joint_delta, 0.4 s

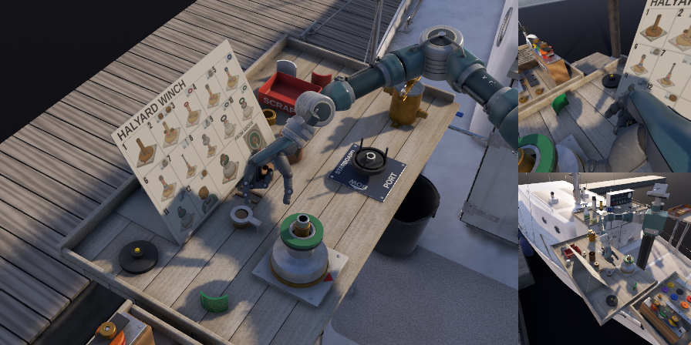R joints 96 63 -105 95 118 -28 25, 608 -161 120, -5 69 -72, 100 7 1, 46, tips 15 5 124, 15 88 125, 7 44 74, -10 40 66, -21 39 60. Torso joints 658. Base. Camera 584 729 1094, 3 -70 -71, -100 -6 1

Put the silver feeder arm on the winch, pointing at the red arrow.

R398439548333603492332499i500501500m500500500r500500500l500500500 T502 B500500500
